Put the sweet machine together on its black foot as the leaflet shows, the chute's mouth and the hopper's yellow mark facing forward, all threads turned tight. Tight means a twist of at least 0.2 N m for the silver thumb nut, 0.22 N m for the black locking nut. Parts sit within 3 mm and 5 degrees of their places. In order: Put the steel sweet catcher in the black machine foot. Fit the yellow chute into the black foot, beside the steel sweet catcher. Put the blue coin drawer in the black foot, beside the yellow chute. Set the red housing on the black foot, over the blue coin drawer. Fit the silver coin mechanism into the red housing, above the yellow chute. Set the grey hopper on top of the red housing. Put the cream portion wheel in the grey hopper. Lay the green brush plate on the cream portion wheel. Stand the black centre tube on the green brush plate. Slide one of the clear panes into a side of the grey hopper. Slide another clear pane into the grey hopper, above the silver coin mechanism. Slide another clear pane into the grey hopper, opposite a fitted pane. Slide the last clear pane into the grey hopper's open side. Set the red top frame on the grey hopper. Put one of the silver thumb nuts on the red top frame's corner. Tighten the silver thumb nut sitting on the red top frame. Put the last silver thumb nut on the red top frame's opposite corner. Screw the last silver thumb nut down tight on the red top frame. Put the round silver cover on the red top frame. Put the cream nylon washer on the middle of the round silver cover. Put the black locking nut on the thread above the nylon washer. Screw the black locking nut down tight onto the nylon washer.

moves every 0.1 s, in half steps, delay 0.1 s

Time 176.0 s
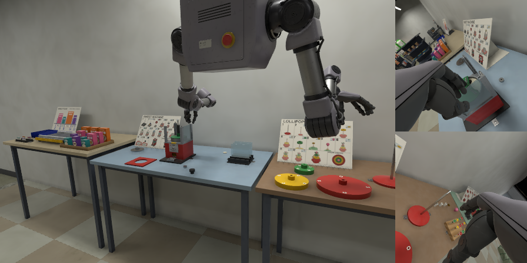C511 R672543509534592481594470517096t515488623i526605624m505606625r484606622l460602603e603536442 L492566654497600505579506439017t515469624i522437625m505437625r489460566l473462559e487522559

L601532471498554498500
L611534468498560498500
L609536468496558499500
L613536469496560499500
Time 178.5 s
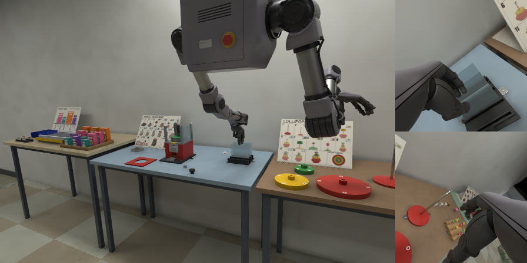C511 R672543509534592481594469517096t515488623i526605624m505606625r484606622l460602603e603536442 L567602632499600497455497411018t515469624i522437625m505436625r489460566l473462559e520525545

L500508500
hold
hold
L500500500
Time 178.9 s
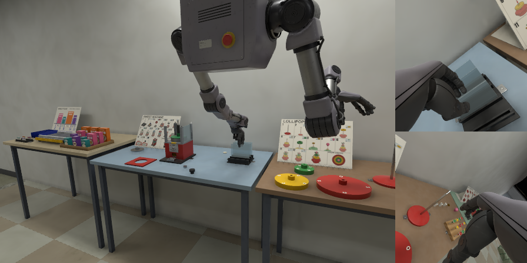C511 R672543509534592481594470517096t515488623i526605624m505606625r484606622l460602603e603536442 L567603632499600497455497411018t515469624i522437625m505436625r489460566l473462559e520524546

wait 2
Lt500497500i500503500m500503500
Lt500496500i500504500m500504500
Lt500496500i500504500m500504500
Lt500496500i500504500m500505500
Lt500497500i500504500m500505500
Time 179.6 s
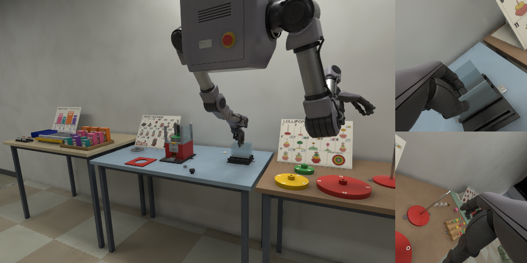C511 R672543509534592481594470517096t515488623i526605624m505606625r484606622l460602603e603536442 L567603632499600497455497411009t515465624i521441625m505441625r489460566l473462559e520524546

Lt500497500i500505500m500505500
Lt500497500i500505500m500505500
Lt500497500i500505500m500505500
Lt500498500i500504500
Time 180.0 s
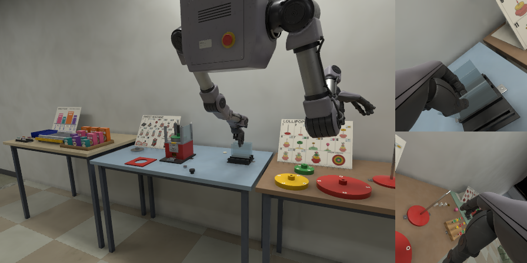C511 R672543509534592481594470517096t515488623i526605624m505606625r484606622l460602603e603536442 L567603632499600497455497411001t515463624i521446625m505446625r489460566l473462559e520524546

Lt501493497i500503498m500503498r500500499l500500499
Lt502484494i500506497m500506496r500500497l500500497
Lt503477490i499509495m500509494
L500484500r500500497
